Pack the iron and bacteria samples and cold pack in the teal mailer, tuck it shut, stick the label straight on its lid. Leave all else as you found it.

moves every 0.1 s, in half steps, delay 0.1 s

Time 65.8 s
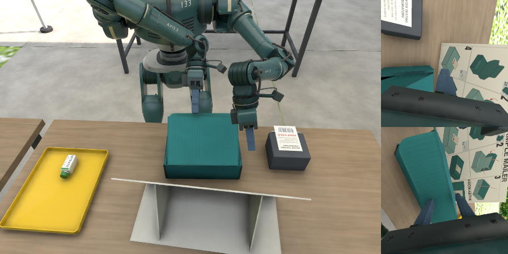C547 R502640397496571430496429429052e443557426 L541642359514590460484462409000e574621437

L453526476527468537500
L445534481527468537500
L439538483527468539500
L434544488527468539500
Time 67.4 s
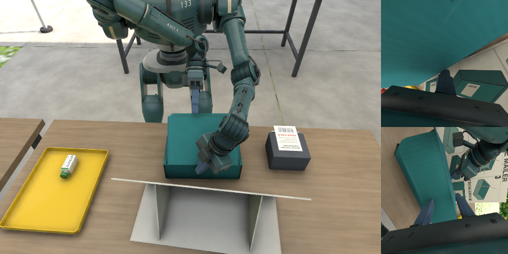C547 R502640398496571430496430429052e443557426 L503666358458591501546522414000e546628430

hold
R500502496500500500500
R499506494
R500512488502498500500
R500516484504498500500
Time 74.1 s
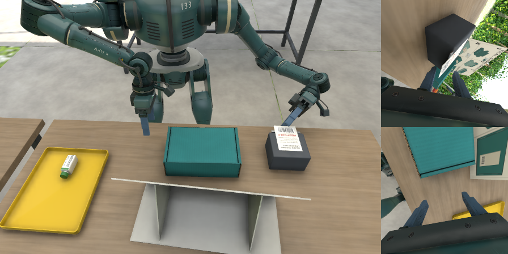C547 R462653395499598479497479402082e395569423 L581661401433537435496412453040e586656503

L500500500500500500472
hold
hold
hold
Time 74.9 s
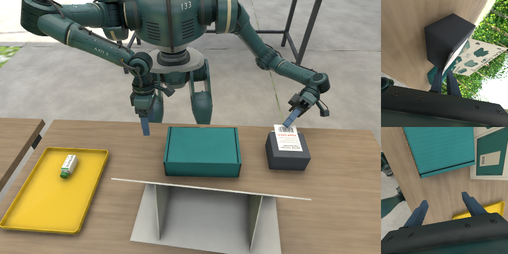C547 R462653395499598479497479402082e395569423 L581661401433537435496412453012e586656503

L500486496500500500488
hold
hold
L500500500
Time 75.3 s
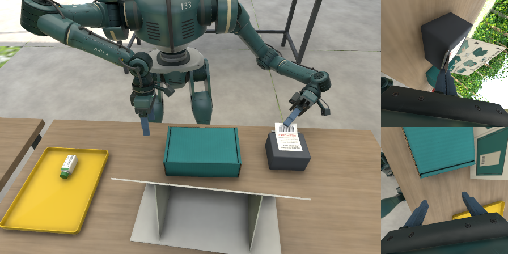C547 R462653395499598479497479402082e395569423 L581659401433537435496412453000e586655503

hold
hold
L500494498
L500488496
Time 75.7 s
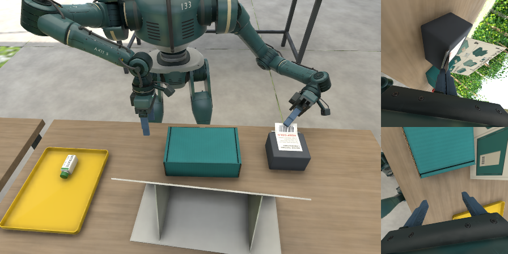C547 R462653395499598479497479402082e395569423 L581659401433537435496412453000e586655503

L499476494
L499464490
L500450488
L500438488
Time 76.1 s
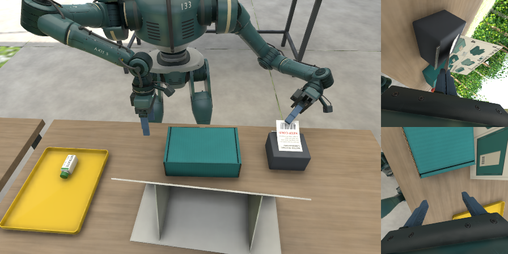C547 R462653395499598479497479402082e395569423 L581652399433537435496412453000e589653501

L501434492
L499438494
L500454498
L500470498
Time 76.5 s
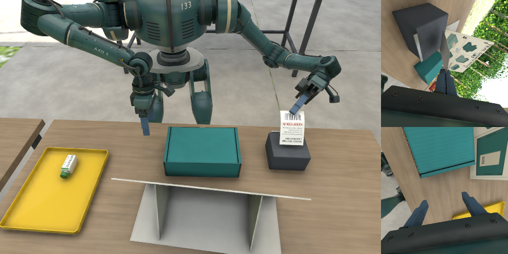C547 R462653395499598479497479402082e395569423 L581639398433537435496412453000e593649498

L500486500
hold
hold
hold
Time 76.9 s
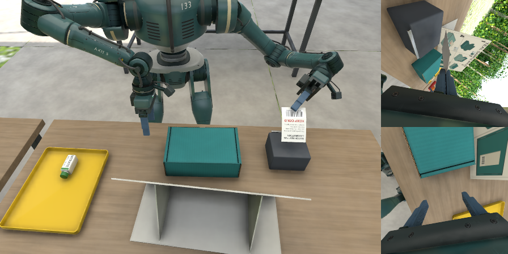C547 R462653395499598479497479402082e395569423 L581637398433537435496412453000e593648497

L488502498
L471502498498498500500
L443504495496498500500
L419504494494498501500
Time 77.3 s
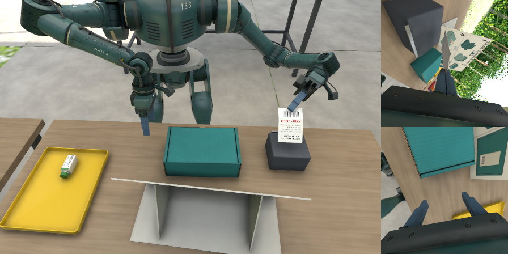C547 R462653395499598479497479402082e395569423 L575638397434536434497411455000e591651498

L394504493492500501500
L380506491492500501500
L372506492492498501500
L372506492490498499500
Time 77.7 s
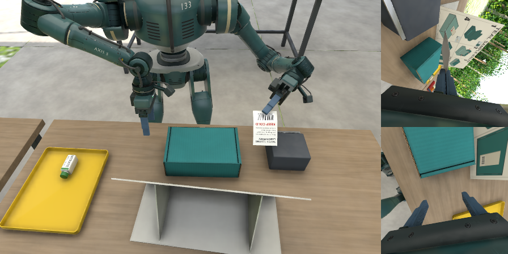C547 R462653395499598479497479402082e395569423 L551639395434532432498409459000e584657499

L372506492490498499500
L372504490490498501500
L372504490490498501500e436538474
L374506492492500501500e426540471
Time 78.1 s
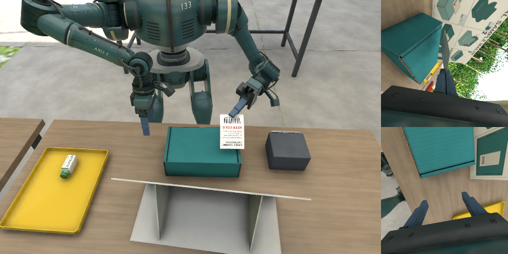C547 R462653395499598479497479402082e395569423 L524641394435527429498406466000e574664496

L386504492492500501500
L403504494494500501500
L431502497496500500500
L457502497496500500500
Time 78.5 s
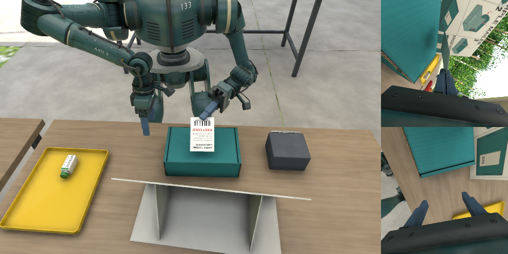C547 R462653395499598479497479402082e395569423 L503641392435523428499405470000e560670491

L482502498
hold
hold
hold
L502506500
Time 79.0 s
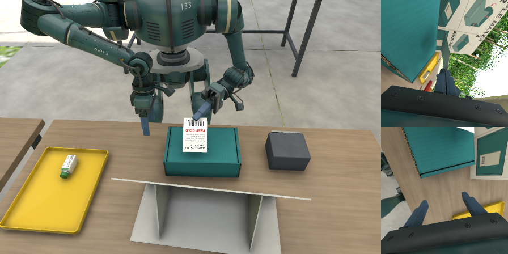C547 R462653395499598479497479402082e395569423 L501642392435522428499404471000e558671491

L506514501
L508526501500498498500
L510534503
L509536505500498500500
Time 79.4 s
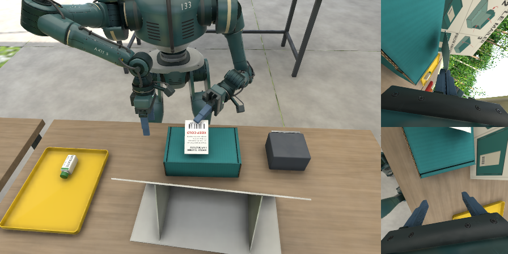C547 R462653395499598479497479402082e395569423 L502646392436523427499404471000e559671495

L505534507
L501530510
L499528510
L501524508
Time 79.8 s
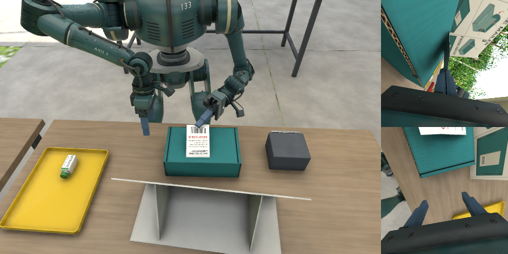C547 R462653395499598479497479402082e395569423 L503652394436523427499404471000e560671499

L501520506
L501516506
L499510504500500500513
hold
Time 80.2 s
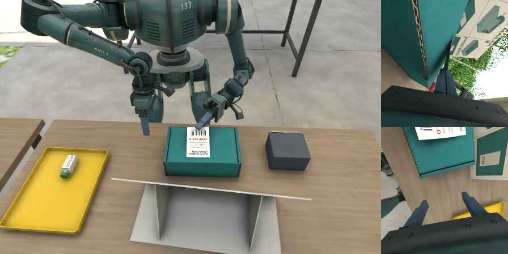C547 R462653395499598479497479402082e395569423 L503656395436523427499404471001e560670503

hold
L500500500
hold
hold
